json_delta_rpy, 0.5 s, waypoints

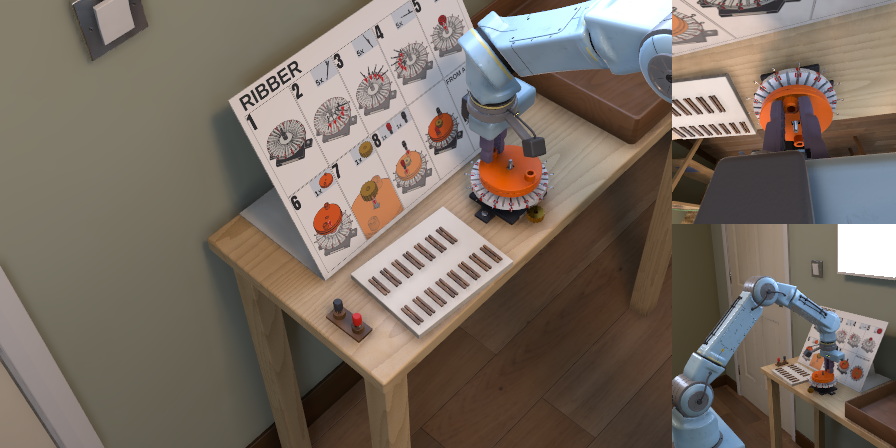R 629 4 839, 0 0 -100, 3 -100 0, 15. Camera 4 796 1887, 51 -40 -77, -69 -72 -8

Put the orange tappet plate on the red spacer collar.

{"arm": {"position": {"x": 0.4, "y": -0.1, "z": -2.5}, "grip": 0.42}}
